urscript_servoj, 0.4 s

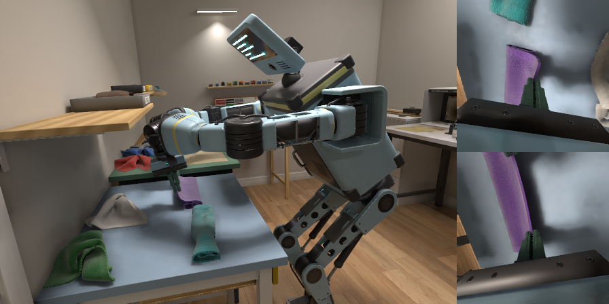R joints 116 18 -80 67 -84 91 -40, 596 -78 823, -17 22 -96, 98 0 -18, 3. L joints 120 15 -88 65 99 -92 -40, 594 75 822, -18 -11 -98, 98 0 -18, 2. Torso joints 310. Base. Camera 566 949 1162, -17 -95 -25, -98 19 -5
servoj([2.0187, 0.3222, -1.3936, 1.1670, -1.4616, 1.5967, -0.7067]) # right
rq_move(248) # right
servoj([2.1005, 0.2686, -1.5349, 1.1326, 1.7197, -1.6026, -0.6932]) # left
rq_move(249) # left
set_torso([0.310])
set_base([0.000, 0.000, 0.0000])

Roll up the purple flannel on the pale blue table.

servoj([2.0407, 0.4113, -1.3821, 1.3965, -1.4892, 1.5688, -0.5763]) # right
rq_move(244) # right
servoj([2.1489, 0.3558, -1.5413, 1.3569, 1.7074, -1.5649, -0.5684]) # left
rq_move(255) # left
set_torso([0.311])
set_base([0.000, 0.000, -0.0001])
